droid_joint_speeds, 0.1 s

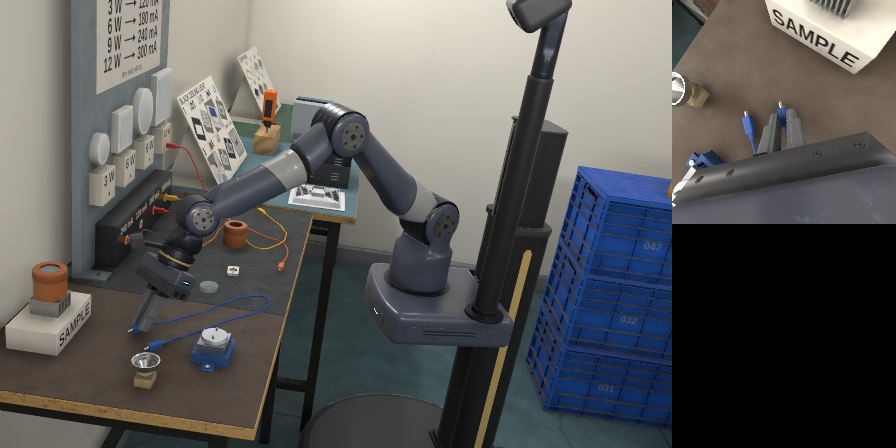R joints -24 58 55 12 38 -22, 688 312 24, 39 31 -87, 63 -78 0, 11. Torso joints 403. Base. Camera 595 1465 704, -19 -91 -36, -98 16 13

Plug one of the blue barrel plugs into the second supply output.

[0.10, -0.41, 0.23, -0.12, 0.16, 0.21, 1.00, 0.000, 0.000, 0.000, 0.00]
